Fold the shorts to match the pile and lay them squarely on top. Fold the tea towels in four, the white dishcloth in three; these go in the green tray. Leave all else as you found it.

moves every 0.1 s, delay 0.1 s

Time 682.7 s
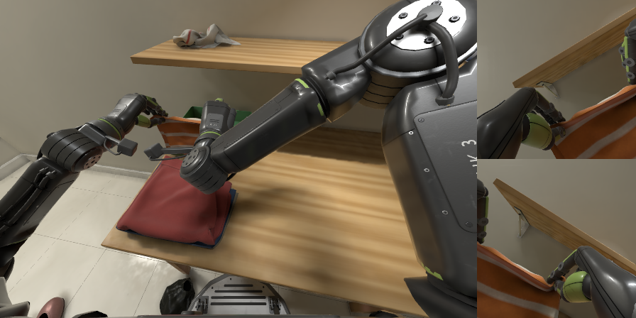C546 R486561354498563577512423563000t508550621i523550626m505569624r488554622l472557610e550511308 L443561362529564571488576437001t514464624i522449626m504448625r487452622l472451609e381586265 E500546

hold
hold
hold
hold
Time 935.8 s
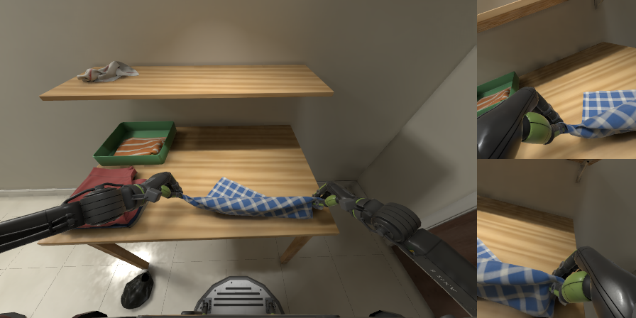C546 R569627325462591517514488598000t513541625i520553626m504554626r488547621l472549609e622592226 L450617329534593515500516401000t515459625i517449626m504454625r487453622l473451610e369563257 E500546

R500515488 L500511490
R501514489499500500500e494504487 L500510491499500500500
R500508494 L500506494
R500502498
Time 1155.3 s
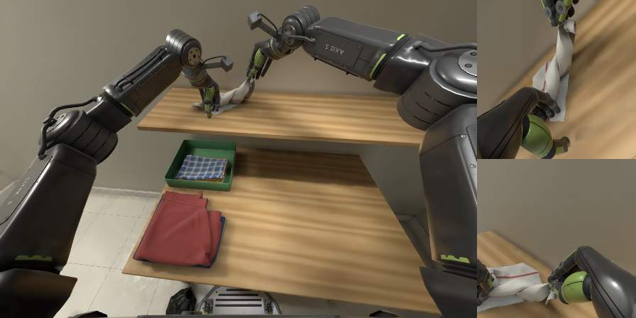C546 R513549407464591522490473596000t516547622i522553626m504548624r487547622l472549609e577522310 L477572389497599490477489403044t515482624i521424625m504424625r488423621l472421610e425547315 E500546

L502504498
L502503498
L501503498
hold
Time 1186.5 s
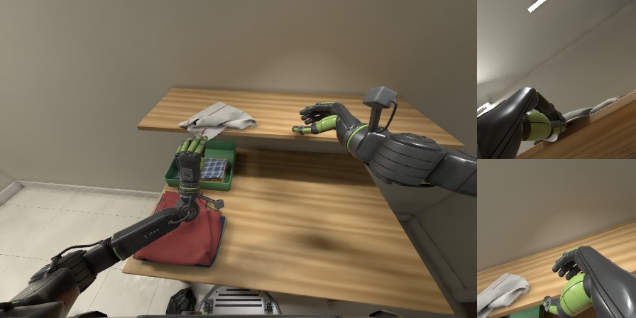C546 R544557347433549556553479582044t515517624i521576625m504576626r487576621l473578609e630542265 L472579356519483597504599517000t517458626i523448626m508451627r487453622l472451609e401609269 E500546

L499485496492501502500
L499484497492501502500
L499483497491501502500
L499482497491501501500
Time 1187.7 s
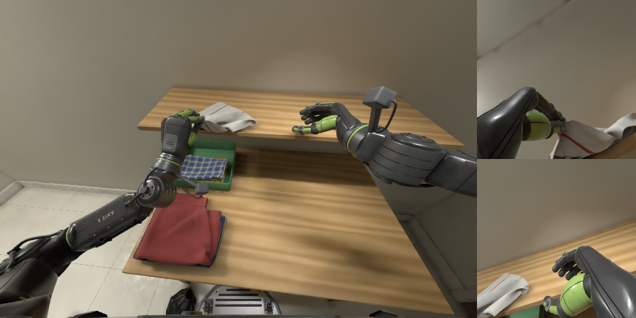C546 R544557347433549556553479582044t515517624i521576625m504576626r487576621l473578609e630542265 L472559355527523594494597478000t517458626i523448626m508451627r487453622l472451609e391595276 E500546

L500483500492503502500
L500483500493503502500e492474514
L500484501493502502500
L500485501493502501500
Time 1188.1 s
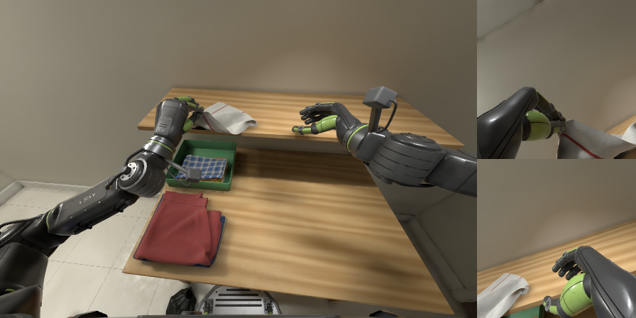C546 R544557347433549556553479582044t515517624i521576625m504576626r487576621l473578609e630542265 L473552356529534589490594467000t517458626i523448626m508451627r487453622l472451609e388585282 E500546

L500484501494502501500
L501484501494502502500
L501485502494502502500
L500487502495502501500
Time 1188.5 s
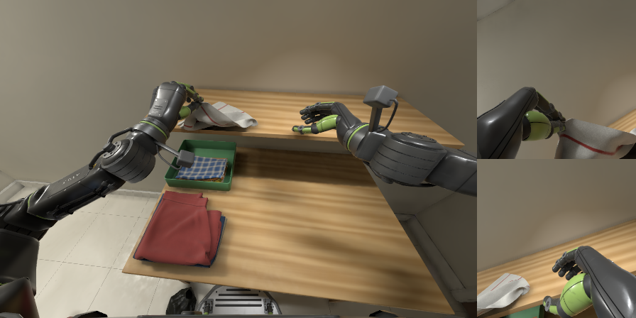C546 R544557347433549556553479582044t515517624i521576625m504576626r487576621l473578609e630542265 L473545357531543585487590459000t517458626i523448626m508451627r487453622l472451609e387576286 E500546

L499491500497501500500
hold
L500498498
hold
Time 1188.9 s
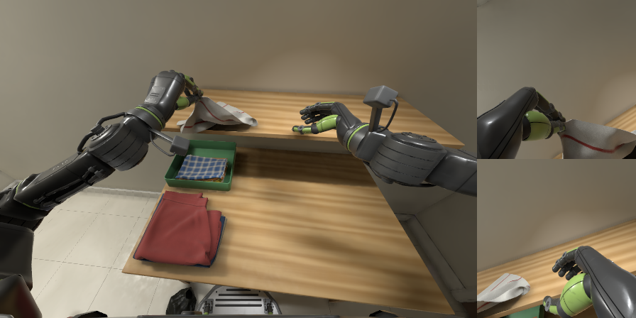C546 R544557347433549556553479582044t515517624i521576625m504576626r487576621l473578609e630542265 L473543357532547582486588455000t517458626i523448626m508451627r487453622l472451609e387574287 E500546

hold
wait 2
L500495498499501500500
L501491498498501501500
L501488497497501501500
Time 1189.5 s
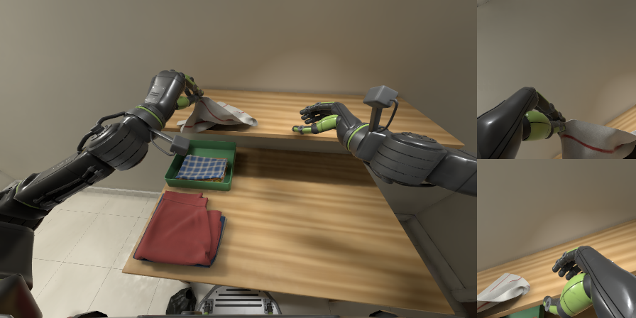C546 R544557347433549556553479582044t515517624i521576625m504576626r487576621l473578609e630542265 L474542357533548582486588455000t517458626i523448626m508451627r487453622l472451609e387572288 E500546

L502488497497501501500
L502487497497502500500
L502487497497502500500
L501486496497502501500
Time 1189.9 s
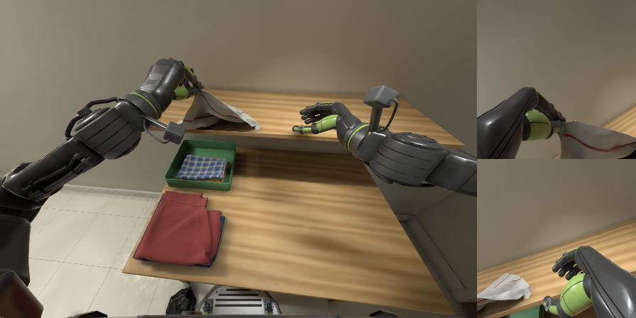C546 R544557347433549556553479582044t515517624i521576625m504576626r487576621l473578609e630542265 L475537356534552579484585451000t517458626i523448626m508451627r487453622l472451609e387567291 E500546

L501485496497502501500
L502485496497502501500e500484504
L502485495497502500500
L501484495497501500500
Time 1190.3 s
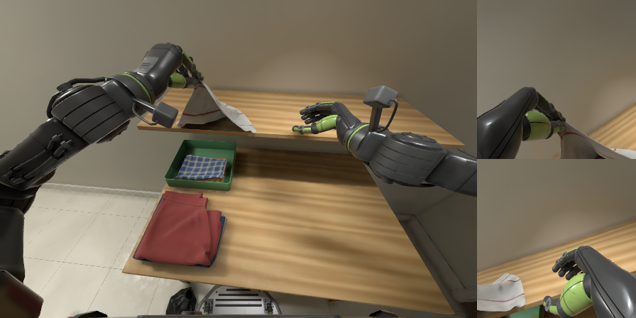C546 R544557347433549556553478582044t515517624i521576625m504576626r487576621l473578609e630542265 L476532355535555575481583448000t517458626i523448626m508451627r487453622l472451609e387562292 E500546

L502484495497501501500
L502485496497502501500
L501485495497502501500
L501486495
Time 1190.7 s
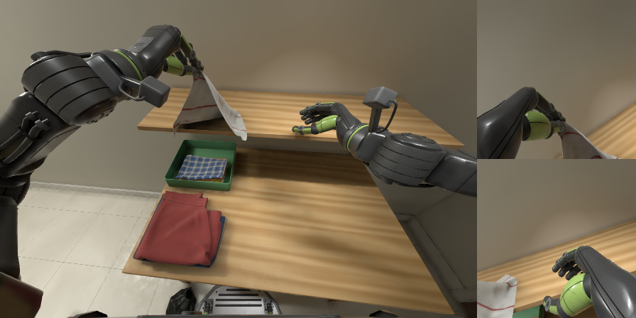C546 R544557347433549556553479582044t515517624i521576625m504576626r487576621l473578609e630542265 L477525353537560571479580444000t517457626i523448626m508451627r487453622l472451609e389555295 E500546

L502487495498501500500
L501488495498502500500
L500488495498501501500
L501489495498501501500
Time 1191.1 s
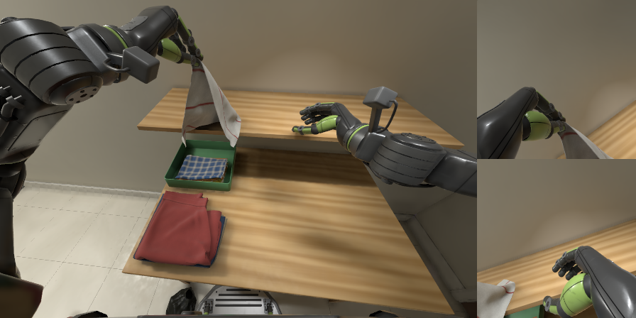C546 R544557347433549556553479582044t515517624i521576625m504576626r487576621l473578609e630542265 L477520352538562569478578442000t517457626i523448626m508451627r487453622l472451609e390551296 E500546

L501490495498501500500
L500494497
hold
hold
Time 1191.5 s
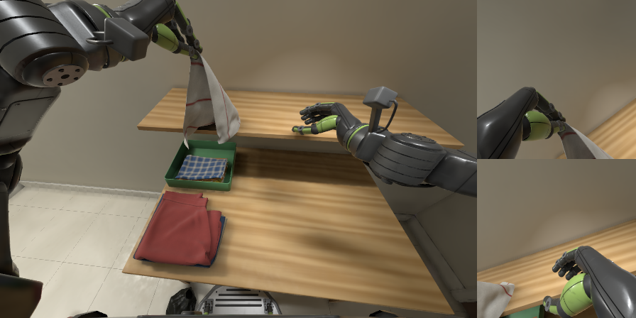C546 R544557347433549556553479582044t515517624i521576625m504576626r487576621l473578609e630542265 L478517350538564567477576440000t517457626i523448626m508451627r487453622l472451609e391549297 E500546

hold
hold
hold
hold
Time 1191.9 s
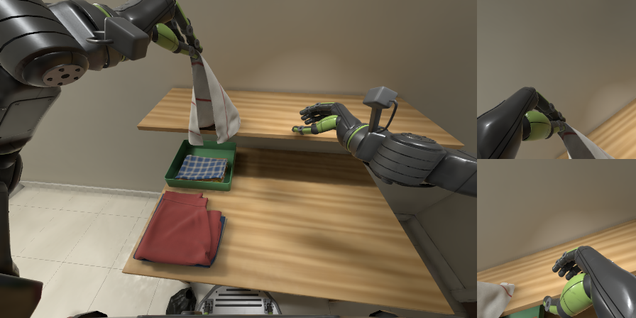C546 R544557347433549556553479582044t515517624i521576625m504576626r487576621l473578609e630542265 L478517350538564567477577440000t517457626i523448626m508451627r487453622l472451609e391549297 E500546

hold
hold
hold
hold
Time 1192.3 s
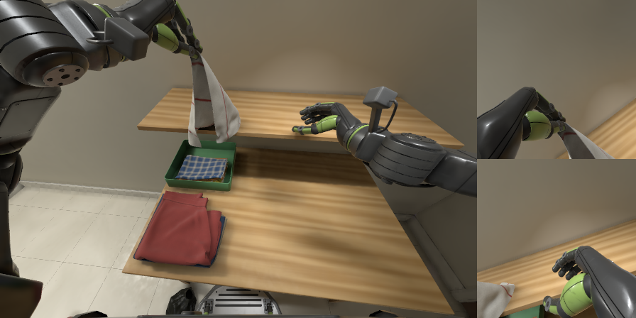C546 R544557347433549556553479582044t515517624i521576625m504576626r487576621l473578609e630542265 L478517350538564567477577440000t517457626i523448626m508451627r487453622l472451609e391549297 E500546

hold
hold
hold
hold
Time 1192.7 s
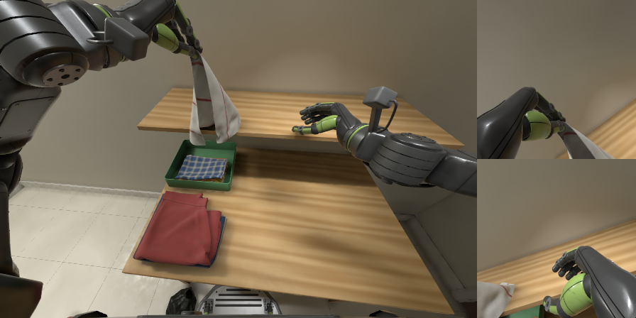C546 R544557347433549556553479582044t515517624i521576625m504576626r487576621l473578609e630542265 L478517350538564567477577440000t517457626i523448626m508451627r487453622l472451609e391549297 E500546

hold
hold
hold
L499498499
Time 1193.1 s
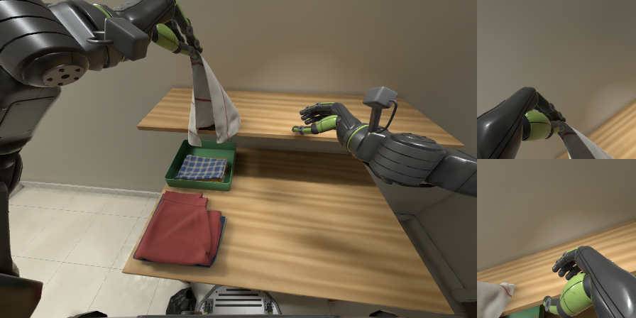C546 R544557347433549556553479582044t515517624i521576625m504576626r487576621l473578609e630542265 L478517350538564567477577440000t517457626i523448626m508451627r487453622l472451609e391549297 E500546

L499498500
L498499500 B498499499
L498499501 B497499499
L498499501 B496499499
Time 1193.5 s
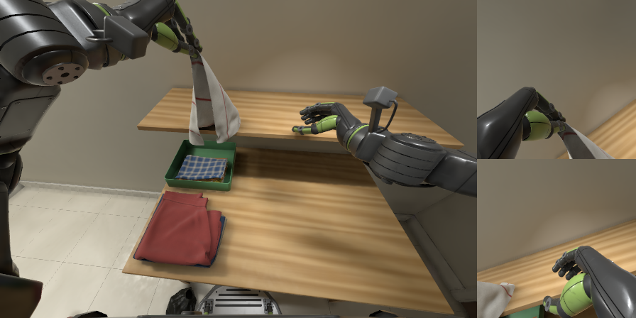C546 R544557347433549556553479582044t515517624i521576625m504576626r487576621l473578609e630542265 L478517351538564567477576440000t517457626i523448626m508451627r487453622l472451609e391549296 E500546

L497499503 B495498498
L495499505 B494498498
L495499505500499500500 B493498498
L494499505 B493497497
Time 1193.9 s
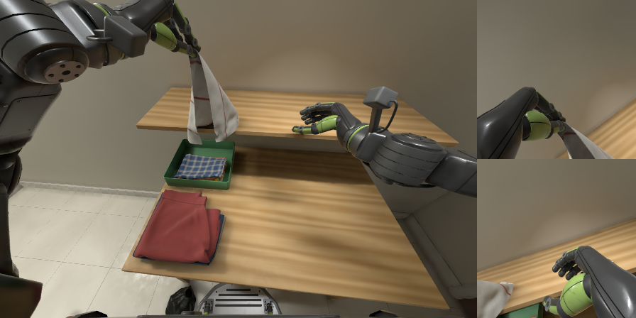C546 R544557347433549556553479582044t515517624i521576625m504576626r487576621l473578609e630542265 L476517353538564567477576440000t517457626i523448626m508451627r487453622l472451609e390550296 E500546

L494499506 B492497497
L494498508 B491497497
L493499508500499500500 B490496497
L492499508 B489496496
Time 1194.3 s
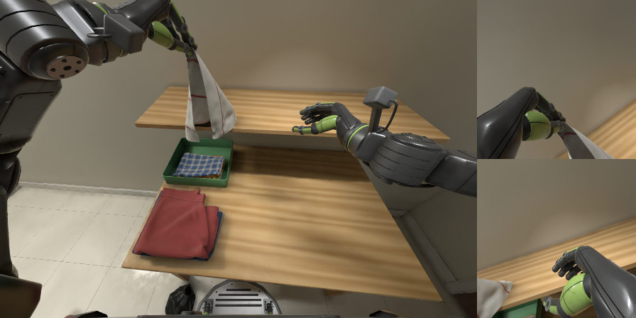C546 R544557347433549556553479582044t515517624i521576625m504576626r487576621l473578609e631542264 L473517357537564567477576440000t517457626i523448626m508451627r487453622l472451609e390550295 E500546

L492499509500499500500 B488496496
L492499509501499500500e498499496 B487496496
L491499510 B487495496
L491498511500499500500 B487495495
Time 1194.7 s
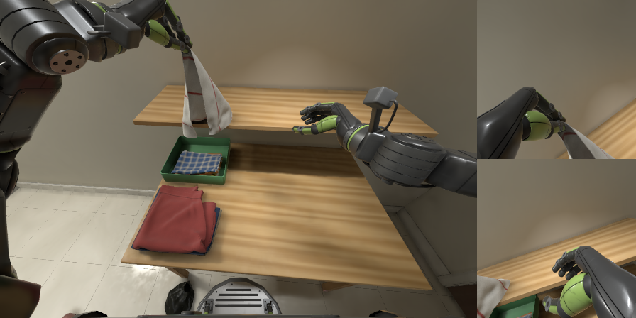C546 R544557347433549556553478582044t515517624i521576625m504576626r487576621l473578609e631542264 L470517362536564568478577440000t517457626i523448626m508451627r487453622l472451609e389551294 E500546

L491499513 B486495495
L491499512500499500500 B486495495
L489499511 B485495495
L489499512501499500500 B485495495
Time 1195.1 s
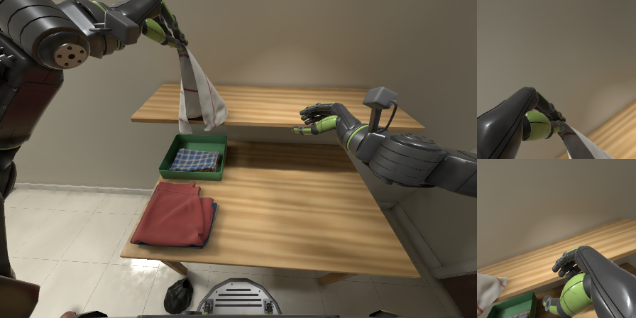C546 R544557347433549556553479582044t515517624i521576625m504576626r487576621l473578609e630542264 L466517368535564568479576439000t517457626i523448626m508451627r487453622l472451609e388551293 E500546

L489499512 B485495495
L489498513500498500500 B484494495
L489499514 B484494495
L489498513500499500500 B484494494
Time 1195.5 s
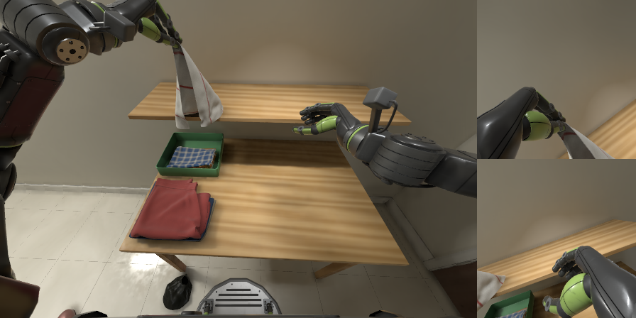C546 R544557347433549556553479582044t515517624i521576625m504576626r487576621l473578609e631542264 L461517374534564569480576439000t517457626i523448626m508451627r487453622l472451609e389552293 E500546

L489499512 B484495494
L489499512500499500500 B484495495
L488499512501498500500 B485494495
L488499513 B485494495
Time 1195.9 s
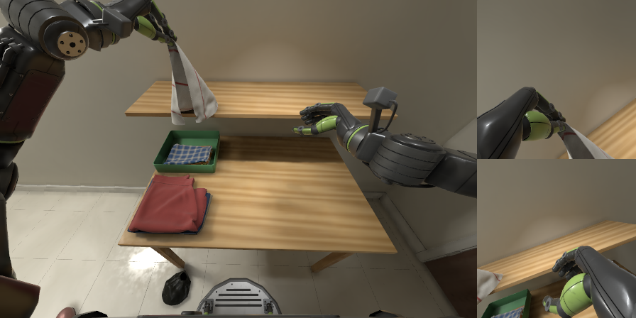C546 R544557347433549556553478582044t515517624i521576625m504576626r487576621l473578609e631542264 L456517380533564569481576438000t517457626i523448626m508451627r487453622l472451609e389552294 E500546

L490499513500499500500 B484495495
L490498511 B485495495
L489498510500499500500 B486495495
L489499512 B486495495
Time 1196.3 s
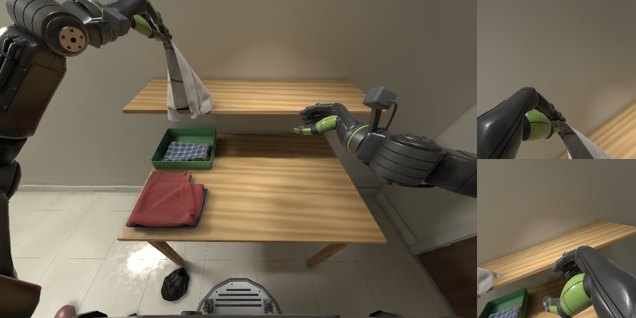C546 R544557347433549556553478582044t515517624i521576625m504576626r487576621l473578609e631542264 L451517386532564570482577438000t517457626i523448626m508451627r487453622l472451609e389552295 E500546

L490499511500499500500 B486495495
L490498510 B487495495
L491498509501499499500 B487495496
L491499508 B488496496
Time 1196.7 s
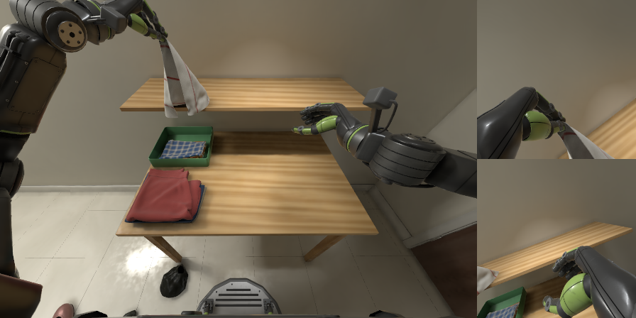C546 R544557347433549556553479582044t515517624i521576625m504576626r487576621l473578609e631542264 L447517392531564570482576438000t517458626i523448626m508451627r487453622l472451609e390552295 E500546

L491499508500498500500 B489496496
L492499508 B490497496
L493499507 B490497497
L493498506 B491497497
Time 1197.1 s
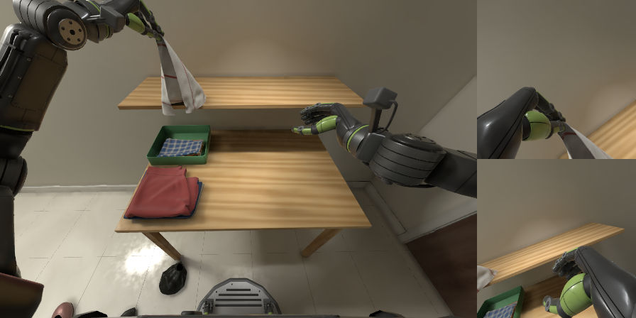C546 R544557347433549556553479582044t515517624i521576625m504576626r487576621l473578609e630542265 L443517396530564571484577438000t517458626i523448626m508451627r487453622l472451609e391551296 E500546

L494498505 B492497497
L495499504500499500500 B493497498
L495499504 B494498498
L496499503 B495498498
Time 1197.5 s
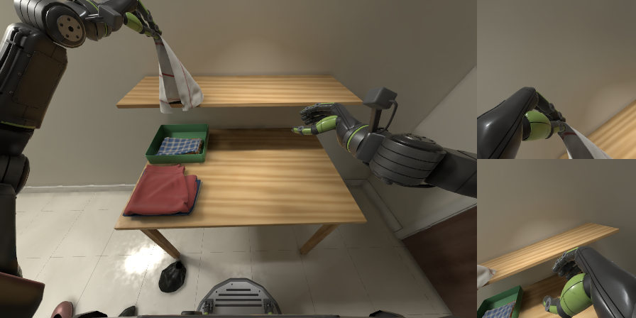C546 R544557347433549556553478582044t515517624i521576625m504576626r487576621l473578609e630542265 L441517399529564571484576437000t517458626i523448626m508451626r487453622l472451609e392551297 E500546

L497499502 B496499499
L497499501 B497499499
L498499500
L499499500
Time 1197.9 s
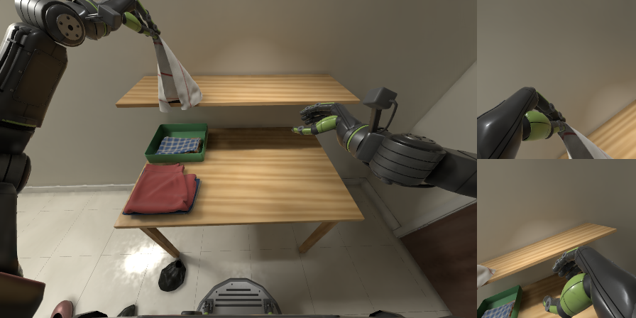C546 R544557347433549556553478582044t515517624i521576625m504576626r487576621l473578609e630542265 L440517400529564571484576437000t517458626i523448626m508451626r487453622l472451609e392551298 E500546

hold
hold
hold
hold
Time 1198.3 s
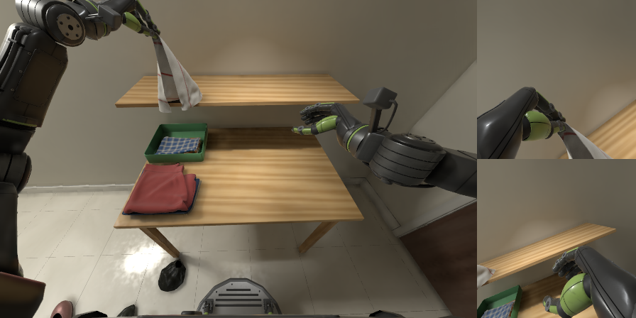C546 R544557347433549556553479582044t515517624i521576625m504576626r487576621l473578609e630542265 L440517400529564571484576437000t517458626i523448626m508451626r487453622l472451609e392551298 E500546

hold
hold
hold
hold
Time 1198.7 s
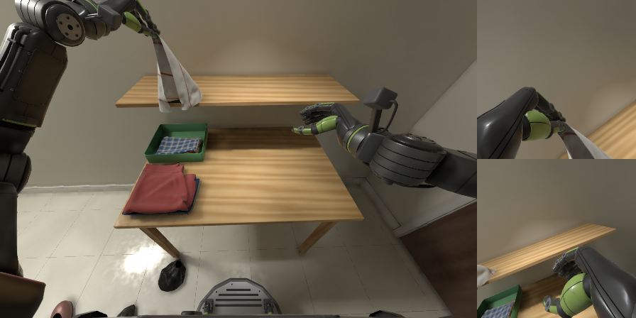C546 R544557347433549556553478582044t515517624i521576625m504576626r487576621l473578609e630542265 L439517400529564571484577438000t517458626i523448626m508451626r487453622l472451609e392551298 E500546

hold
hold
hold
hold
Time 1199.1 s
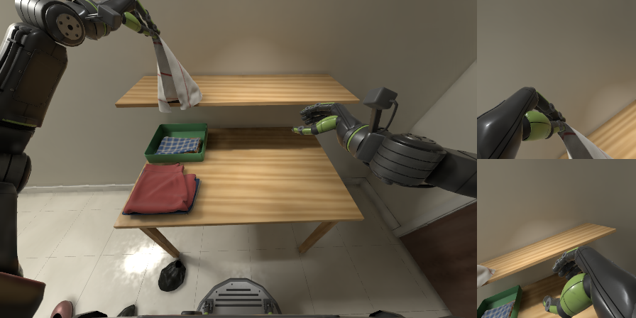C546 R544557347433549556553479582044t515517624i521576625m504576626r487576621l473578609e630542265 L439517400529564571484576437000t517458626i523448626m508451626r487453622l472451609e392551298 E500546

hold
hold
hold
hold
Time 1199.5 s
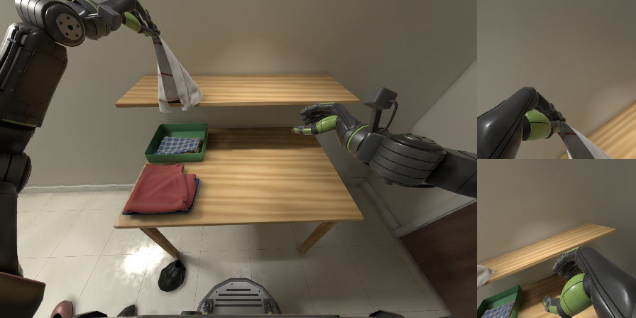C546 R544557347433549556553479582044t515517624i521576625m504576626r487576621l473578609e630542265 L439517400529564571484576437000t517458626i523448626m508451626r487453622l472451609e392551298 E500546

hold
hold
R497500503499500501500 L505499498500499500500
R494501507497501501500 L510499497
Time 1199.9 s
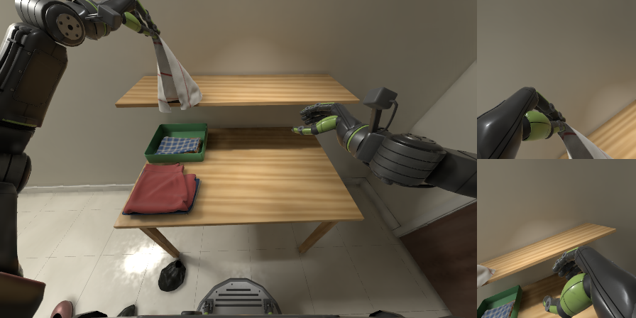C546 R544557347433549556553479582044t515517624i521576625m504576626r487576621l473578609e630542266 L440517400529564571485576437000t517458626i523448626m508451626r487453622l472451609e392551298 E500546

R493501510496501501500 L513499497500498500500
R492501510496501502500 L512500498
R492501509497501502500 L513500497500498500500
R492501509497501502500 L513500497500498500500
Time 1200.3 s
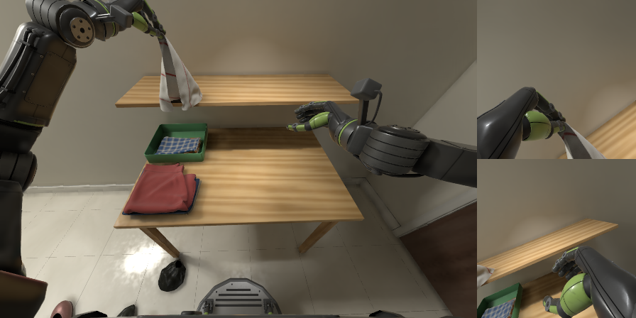C546 R540558351432550554554485583044t515517624i521576625m504576626r487576621l473578609e627540273 L445517400527564572486576437000t517458626i523448626m508451626r487453622l472451609e394551300 E500546

R492501509496501502500 L513499497500498500500
R491501510495501502500 L513499497500498500500
R490502510495501502500 L514499497500497501500
R489502510496501502500 L514500497500497501500
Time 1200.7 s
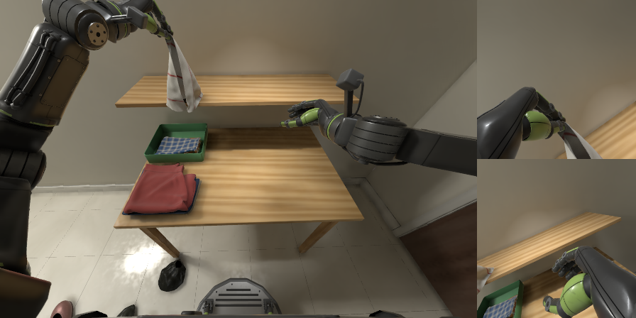C546 R537560356431552551556492582044t515517624i521576625m504576626r487576621l473578609e623538279 L451517399524564573488577437000t517458626i523448626m508451626r487453622l472451609e397551302 E500546

R488501509496501502500 L514499497500498500500
R488501508496501502500 L514500497500498500500
R487502508498503502500 L514500497500497500500
R486502508500506502500e482495521 L513500498500497500500
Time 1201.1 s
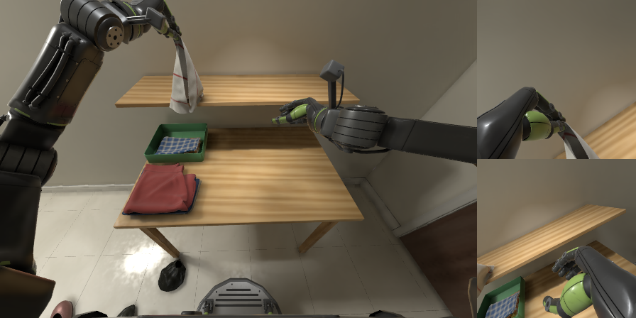C546 R531561361431552549558499582044t515517624i521576625m504576626r487576621l473578609e618536286 L457518398521564574491576436000t517458626i523448626m508451626r487453622l472451609e401552305 E500546

R485502507501507502500 L513499498500498500500
R485502507502507502500 L513499497500498500500
R485503507503507502500 L513499497500497500500
R484502506503506502500 L513499497
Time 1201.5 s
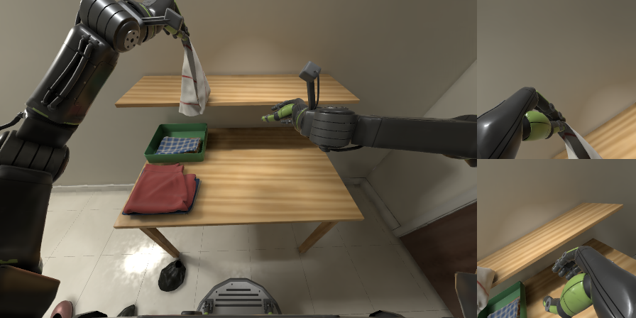C546 R525562365435549557566500575044t515517624i521576625m504576626r487576621l473578609e610535295 L463518398519564574493576436000t517458626i523448626m508451626r487453622l472451609e405551307 E500546

R484502505502506502500 L513500497500498500500e508497505
R485502505502507502500 L512500498500497500500
R484503505502507502500 L511499498
R484502505502506502500 L510499497500498500500
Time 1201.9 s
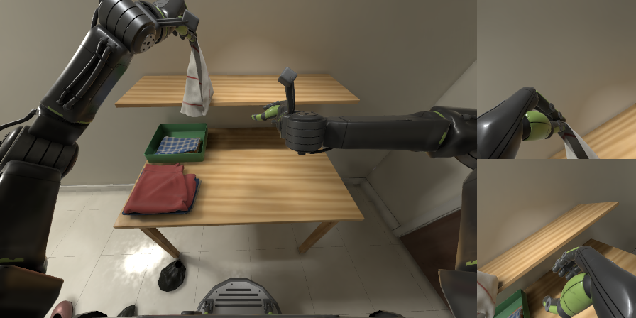C546 R518564368439545565573499568044t515517624i521576625m504576626r487576621l473578609e600536303 L468518397516564575496576436000t517458626i523448626m508451626r487453622l472451609e408550309 E500546

R485501504502506502500 L510500498
R486502503502506501500 L510500498500498500500
R486502503502505501500 L509500498500498500500
R487502502502505502500 L509499498500498500500
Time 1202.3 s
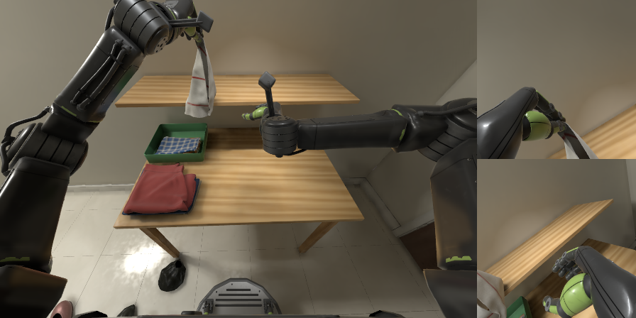C546 R513564371444542571578499562044t515517624i521576625m504576626r487576621l473578609e592537308 L472519397514564575497576436000t517458626i523448626m508451626r487453622l472451609e411550311 E500546

R487501502502505502500 L508499498500498500500
R487501502501505501500e479501509 L507499498
R487501501501505501500e480495507 L507499498500498500500
R488501500502504501500e480496506 L506500498
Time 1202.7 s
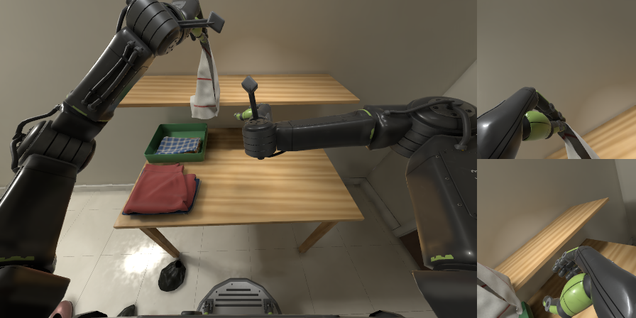C546 R506566373449539577583500555044t515517624i521576625m504576626r487576621l473578609e581538313 L476519397512564576499576436000t517458626i523448626m508451626r487453622l472451609e415550312 E500546

R493500500e489497503 L504500498
Re497500501
hold
hold
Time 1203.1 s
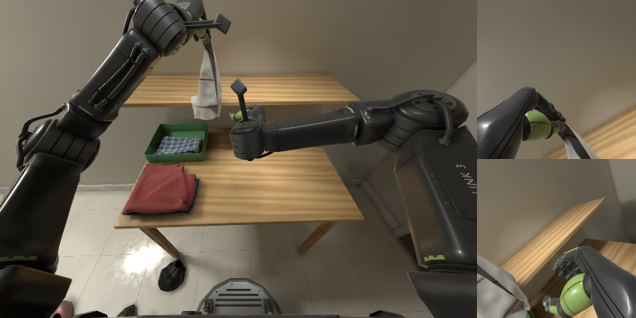C546 R504566373451538579585500553044t515517624i521576625m504576626r487576621l473578609e578537314 L477519397511564576500576436000t517458626i523448626m508451626r487453622l472451609e416550313 E500546

hold
hold
hold
hold
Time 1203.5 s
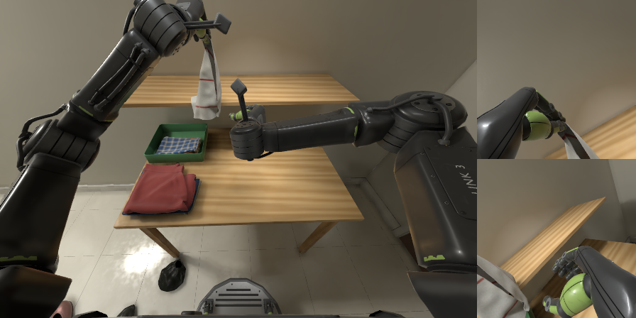C546 R504566373451538578585500553044t515517624i521576625m504576626r487576621l473578609e578537314 L477519397511564576500576435000t517458626i523448626m508451626r487453622l472451609e416550313 E500546

hold
R497500501500503500500e491497502
R493502503500506500500e481495504
R490502505500508501500e475497505
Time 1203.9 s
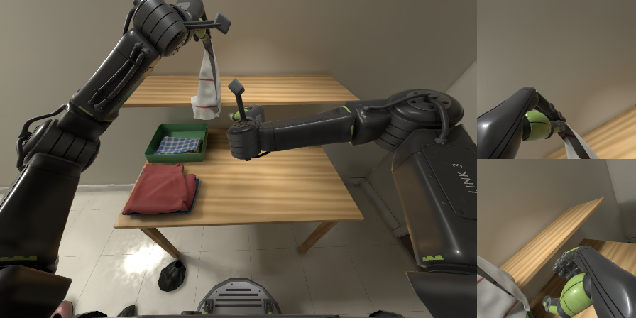C546 R502567374454538580587500550044t515517624i521576625m504576626r487576621l473578609e573536315 L477519397511564576500576435000t517458626i523448626m508451626r487453622l472451609e416550313 E500546

R489503506500509500500e471498505
R488503506500509500500e469497504
R488503506500509500500e469499503
R488504506500509500500
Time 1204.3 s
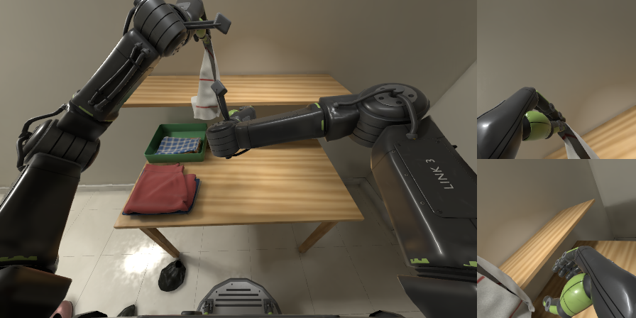C546 R497569378466538586593500537044t515517624i521576625m504576626r487576621l473578609e561535317 L477519397511564576500576435000t517458626i523448626m508451626r487453622l472451609e416550312 E500546

R488504507500510500500
R488503507501510500500 L502498498
R488504506501509500500e472514500
R488504506500509500500e473517499
